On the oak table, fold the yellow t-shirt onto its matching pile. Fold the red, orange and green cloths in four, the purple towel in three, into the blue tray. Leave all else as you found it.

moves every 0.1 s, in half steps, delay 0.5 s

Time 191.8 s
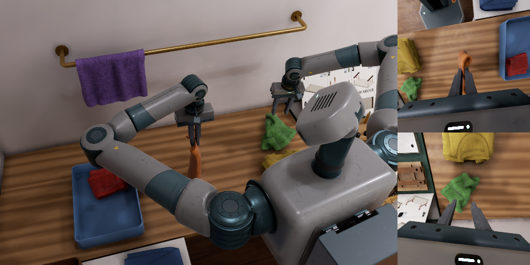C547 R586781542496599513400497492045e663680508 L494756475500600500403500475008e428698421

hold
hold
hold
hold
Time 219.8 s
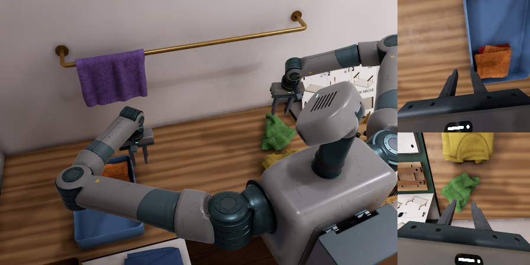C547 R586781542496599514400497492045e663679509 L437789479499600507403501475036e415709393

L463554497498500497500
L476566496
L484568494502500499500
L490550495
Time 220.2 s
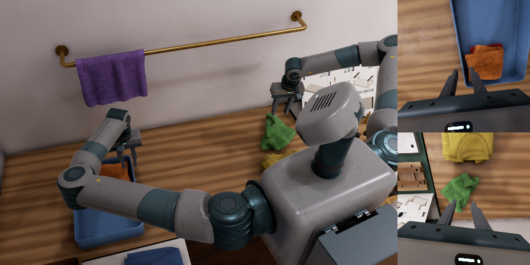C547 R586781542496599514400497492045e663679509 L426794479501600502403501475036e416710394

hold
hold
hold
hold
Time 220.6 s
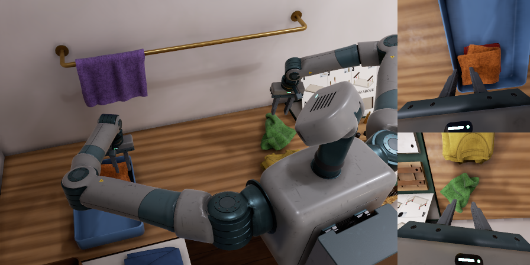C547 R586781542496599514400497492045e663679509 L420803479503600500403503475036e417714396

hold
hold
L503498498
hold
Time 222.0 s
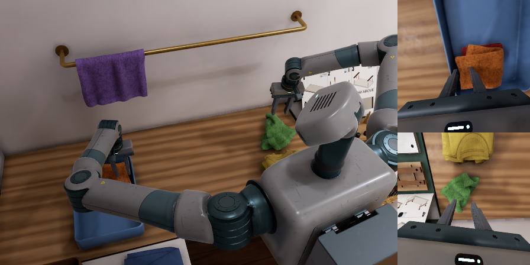C547 R586781542496599514400497492045e663679509 L419808479503600501403503475036e418717396

L501518497
hold
hold
hold
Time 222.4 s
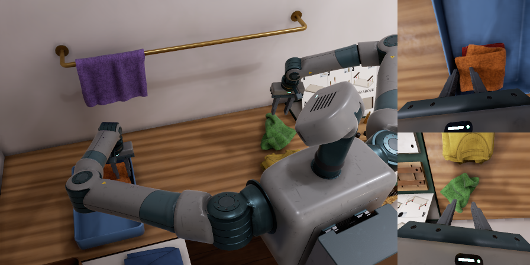C547 R586781542496599514400497492045e663679509 L419811479503600501403503475036e419719397

hold
L501506497
L501510497
hold
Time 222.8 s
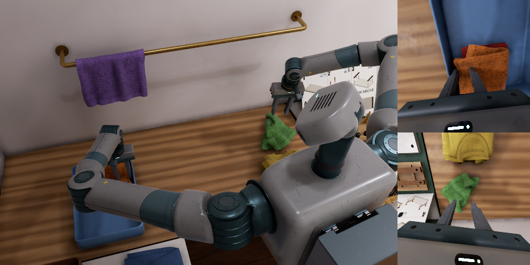C547 R586781542496599514400497492045e663679509 L419815479503600501403503475036e419720397

hold
hold
hold
hold
hold
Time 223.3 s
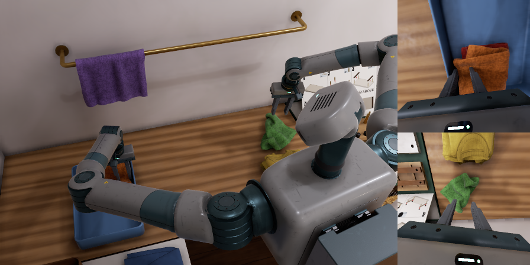C547 R586781542496599514400497492045e663679509 L419816479503600501403503475036e420720397

hold
L498504497498500504497
L493504497496500509500
L491504496495500515500
L490502495496500517497
L490502495496500519500
L490500495496500517497
L493500497497500514500
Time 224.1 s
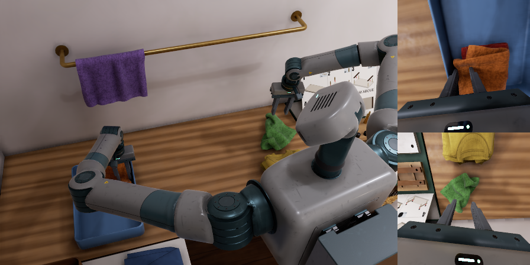C547 R586781542496599514400497492045e663679509 L419816479502600501403502475034e420720398

L496500498498500508497
hold
L501500497500500500497
hold
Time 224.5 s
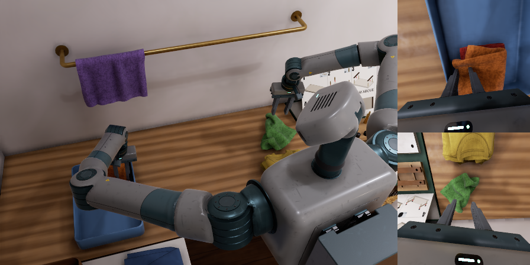C547 R586781542496599513400497492045e663679509 L417816479493600498404492475027e420720399

L501500497500500500497
hold
L502500499500500500497
L502500499500500500494
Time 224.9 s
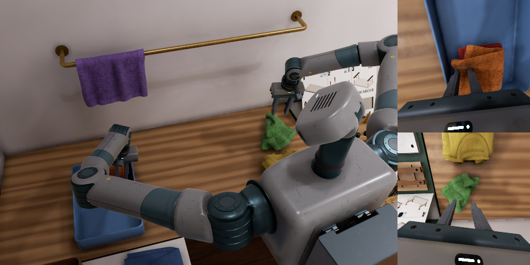C547 R586781542496599514400497492045e663679509 L416816478488599497404487475021e421719400

L503496498502500499495
L501494497499500498496
L501494497
L501496497500500500497
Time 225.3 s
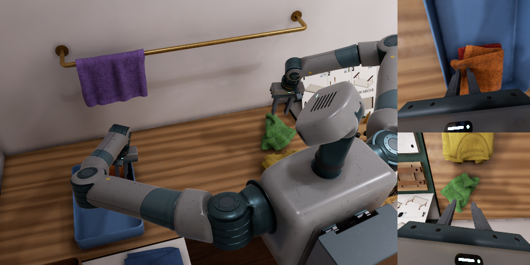C547 R586781542496599514400497492045e663679509 L416816478488599497404487475015e421719400

hold
hold
hold
L497480495501500497497
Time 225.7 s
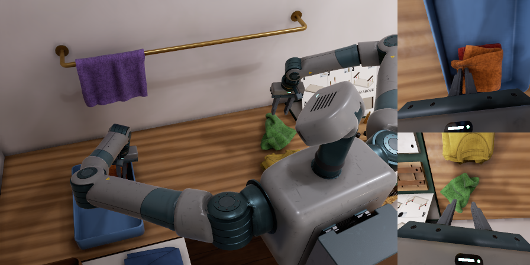C547 R586781542496599514400497492045e663679509 L416816478488599497404487475008e420719400

L493460493
L489442490501500494500
L488436489501500494500
L483434485501500494500
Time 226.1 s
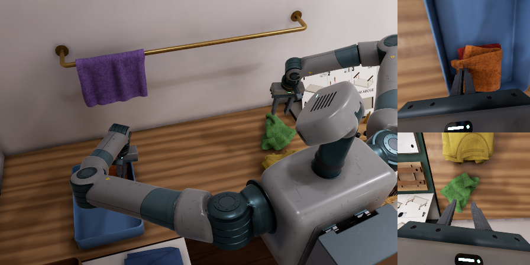C547 R586781542496599514400497492045e663679509 L416816478488599497404487475004e420719400

L480436484501500494500
L477440482502500492500e486466478
L474442481502500492500e487470480
L471442480502500492500
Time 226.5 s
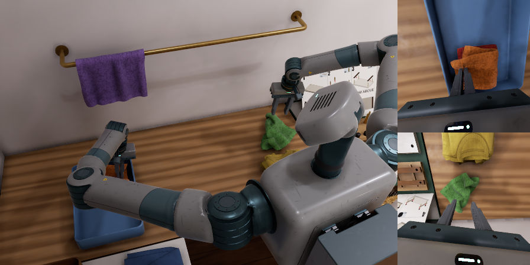C547 R586781542496599513400497492045e663679509 L415810477490599497404489475004e419717398

L470442479502500492500
L470442479502500492500
L470444479
L478440483501500494500
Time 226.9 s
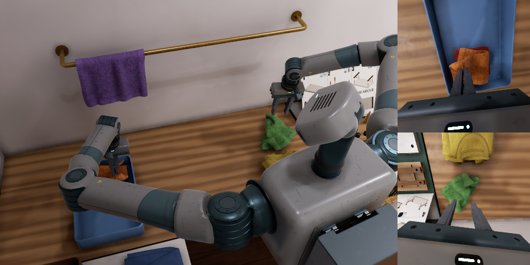C547 R586781542496599514400497492045e663679509 L411800475493600498404493474004e416712394

L483438487
L490436492
L497432495501500497500
L501432497
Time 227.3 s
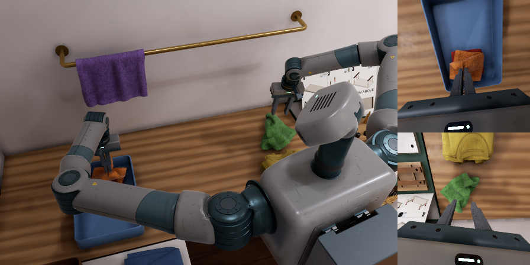C547 R586781542496599513400497492045e663679508 L406791472498600499403498474004e414708389

L502432496e499470506
L502430499e500468507
L503430498
L504430500
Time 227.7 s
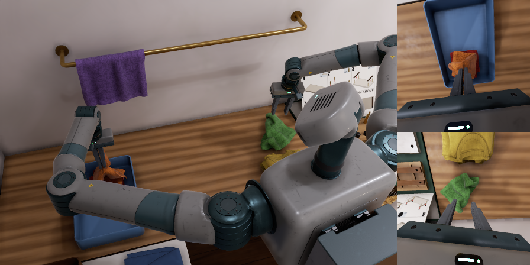C547 R586781542496599514400497492045e663679508 L403782470499600500403499474004e413704386

L508432497
L513432499
L519434500
L522434501
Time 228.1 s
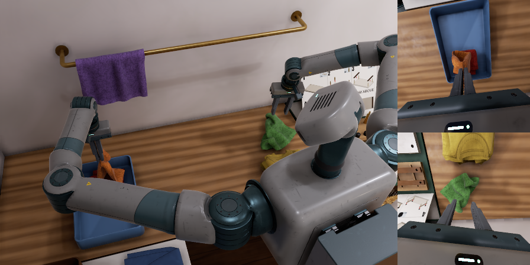C547 R586781542496599514400497492045e663679509 L403771470500600500403500474004e412699385

L524434501
L523434499
L523434499e504470514
L523434499
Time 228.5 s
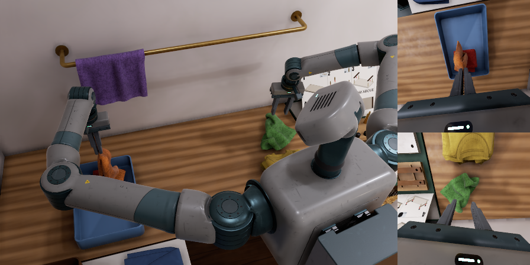C547 R586781542496599513400497492045e663679509 L404761470500600500403500474004e412695385

L523436499
L516454499
L512472500
L506488498
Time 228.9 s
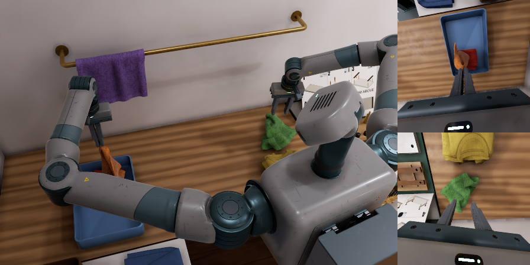C547 R586781542496599514400497492045e663679509 L408751471500600500403500474004e412691385

hold
hold
hold
hold
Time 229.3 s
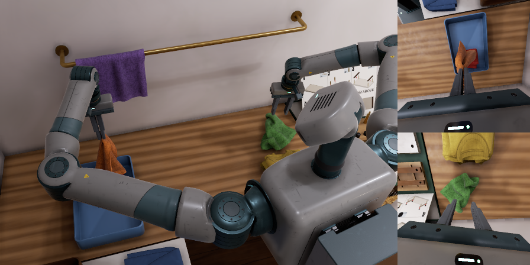C547 R586781542496599514400497492045e663679509 L411742471500600500403500474004e412687386

hold
hold
hold
hold
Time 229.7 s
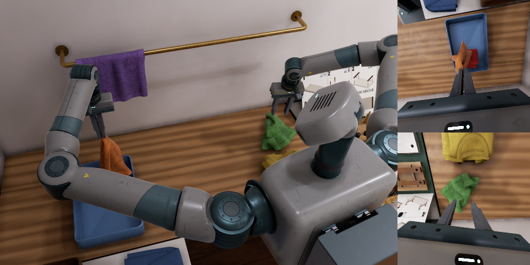C547 R586781542496599514400497492045e663679509 L411741471500600500403500474004e413687386

hold
hold
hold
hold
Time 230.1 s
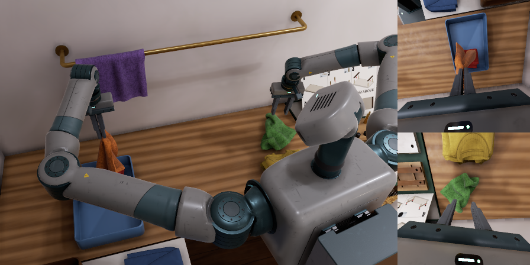C547 R586781542496599514400497492045e663679509 L411741471500600500403500474004e413687386

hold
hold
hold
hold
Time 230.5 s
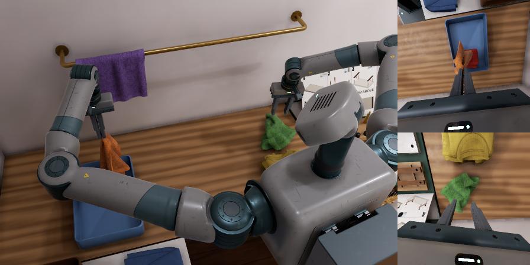C547 R586781542496599514400497492045e663679509 L411741471500600500403500474004e413687386

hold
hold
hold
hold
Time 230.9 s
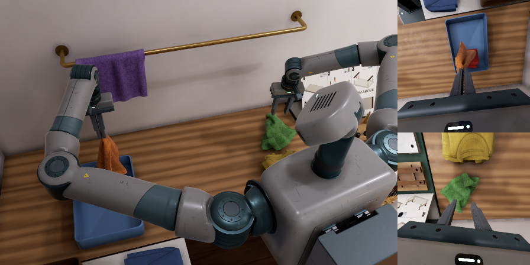C547 R586781542496599514400497492045e663679509 L411741471500600500403500474004e413687386

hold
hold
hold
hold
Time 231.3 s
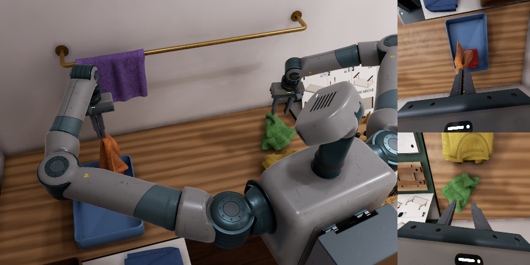C547 R586781542496599514400497492045e663679509 L411741471500600500403500474004e413687386

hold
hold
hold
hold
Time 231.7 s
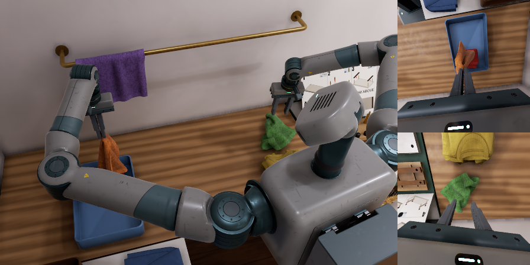C547 R586781542496599514400497492045e663679509 L411741471500600500403500474004e413687386

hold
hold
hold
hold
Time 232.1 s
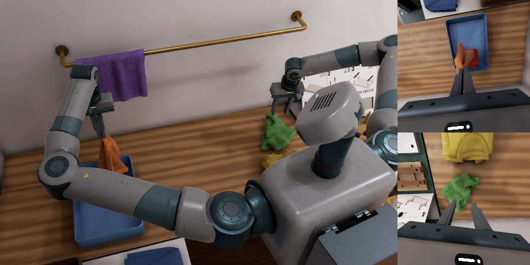C547 R586781542496599514400497492045e663679509 L411741471500600500403500474004e413687386

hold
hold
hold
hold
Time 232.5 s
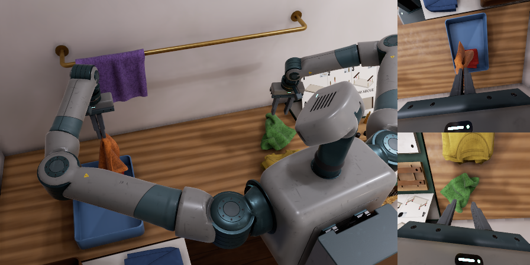C547 R586781542496599514400497492045e663679509 L411741471500600500403500474004e413687386

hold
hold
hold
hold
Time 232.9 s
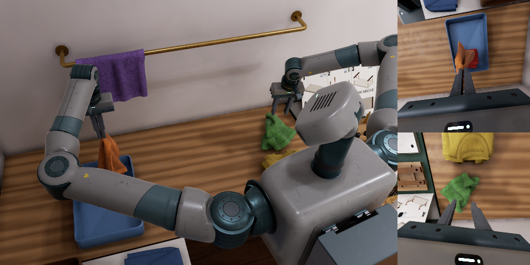C547 R586781542496599514400497492045e663679509 L411741471500600500403500474004e413687386

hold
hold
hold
L515474498
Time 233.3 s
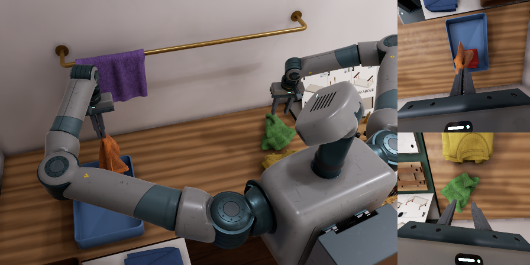C547 R586781542496599514400497492045e663679509 L411741471500600500403500474004e413687386

L528450496
L540428496
L547426496
L558438499
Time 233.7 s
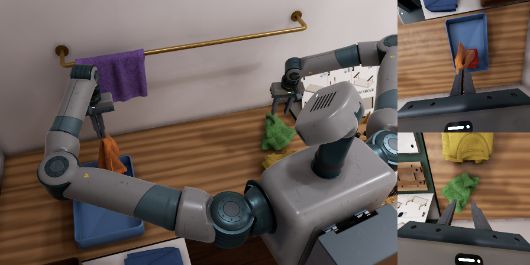C547 R586781542496599514400497492045e663679509 L411741471500600500403500474004e413687386

L568454499e508476521
L578472500e508482521
L584482501
L589488503
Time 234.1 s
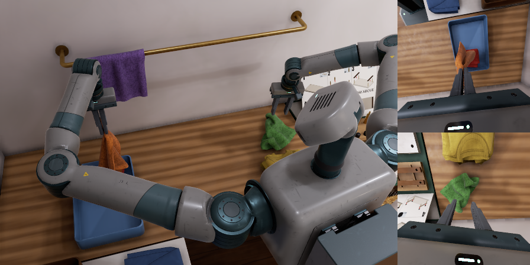C547 R586781542496599514400497492045e663679509 L414736471500600500403500474004e413684387

L590490504
L590490504
L590492504
L590492504
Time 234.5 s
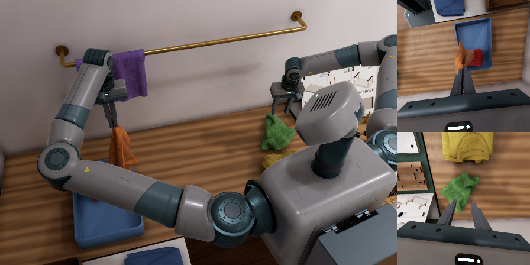C547 R586781542496599513400497492045e663679509 L425727471500600500403500474004e414680389

L589496503e516492540
L590504500e515490535
L589514498e515494535
L587522499e517506541
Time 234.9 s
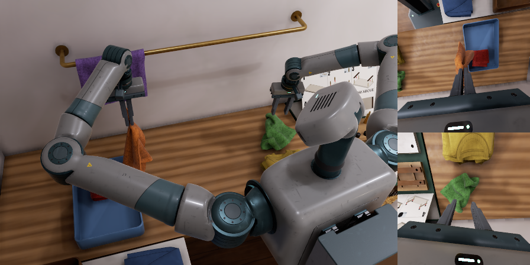C547 R586781542496599513400497492045e663679509 L440726472500600500403500474004e415679392

L587524499e518508543
L584526499
L586526498
L586526498
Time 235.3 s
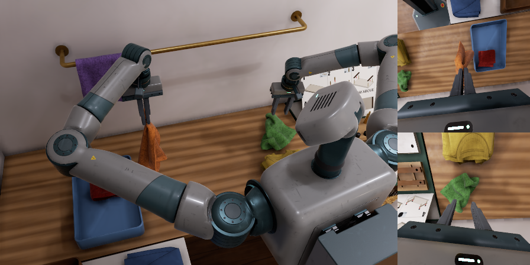C547 R586781542496599514400497492045e663679509 L454726473500600500403499474004e417678398

L586526498
L584526499
L587526499
L585526500
